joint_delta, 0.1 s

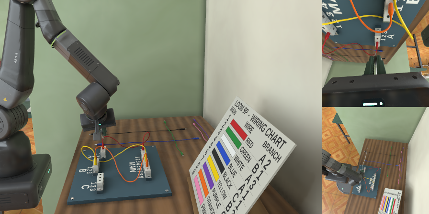R joints 14 26 110 50 63 -141, 374 37 117, 6 69 -72, -99 -5 -13, 7. Torso joints 398. Base. Camera 428 -1018 479, 15 96 -25, 99 -16 -1

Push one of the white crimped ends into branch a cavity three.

R518566495515504491493 B500500500
